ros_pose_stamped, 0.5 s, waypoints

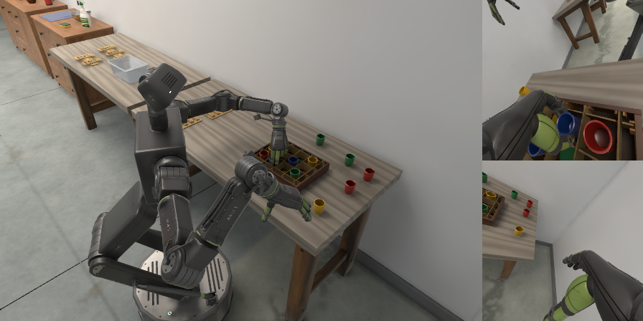R 349 -431 292, 0 0 -100, 100 0 0, 96, tips 15 -12 123, 21 106 124, 4 106 125, -13 107 122, -28 104 102. L 498 108 67, 0 2 -100, 26 97 2, 37, tips 16 -19 125, 24 -72 126, 6 -71 126, -10 -42 57, -22 -41 52. Base. Camera 88 -1054 1012, 17 77 -62, 98 -22 0
right_pose: {position: {x: 0.3493, y: -0.4312, z: 0.2916}, orientation: {x: -0.707, y: -0.707, z: 0.000, w: 0.001}}
right_gripper: {position: 0.0960}
right_thumb: {thumb_x: 0.0149, thumb_y: -0.0120, thumb_z: 0.1231}
right_index: {index_x: 0.0211, index_y: 0.1056, index_z: 0.1242}
right_middle: {middle_x: 0.0039, middle_y: 0.1063, middle_z: 0.1253}
right_ring: {ring_x: -0.0125, ring_y: 0.1067, ring_z: 0.1216}
right_little: {little_x: -0.0281, little_y: 0.1044, little_z: 0.1022}
left_pose: {position: {x: 0.4977, y: 0.1076, z: 0.0666}, orientation: {x: 0.131, y: 0.991, z: 0.008, w: 0.000}}
left_gripper: {position: 0.0373}
left_thumb: {thumb_x: 0.0157, thumb_y: -0.0193, thumb_z: 0.1245}
left_index: {index_x: 0.0239, index_y: -0.0719, index_z: 0.1262}
left_middle: {middle_x: 0.0063, middle_y: -0.0714, middle_z: 0.1256}
left_ring: {ring_x: -0.0104, ring_y: -0.0424, ring_z: 0.0572}
left_little: {little_x: -0.0219, little_y: -0.0414, little_z: 0.0521}
base: {forward: 0.0000, left: 0.0000, turn_left: 0.000}

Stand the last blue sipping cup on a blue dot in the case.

right_pose: {position: {x: 0.3489, y: -0.4307, z: 0.2920}, orientation: {x: -0.707, y: -0.707, z: 0.000, w: 0.000}}
left_pose: {position: {x: 0.4974, y: 0.1075, z: 0.0667}, orientation: {x: 0.131, y: 0.991, z: 0.008, w: 0.000}}
left_gripper: {position: 0.0561}
left_thumb: {thumb_x: 0.0160, thumb_y: -0.0077, thumb_z: 0.1246}
left_index: {index_x: 0.0239, index_y: -0.0856, index_z: 0.1252}
left_middle: {middle_x: 0.0063, middle_y: -0.0837, middle_z: 0.1256}
left_ring: {ring_x: -0.0104, ring_y: -0.0424, ring_z: 0.0593}
left_little: {little_x: -0.0219, little_y: -0.0413, little_z: 0.0541}
base: {forward: -0.0001, left: -0.0003, turn_left: 0.000}
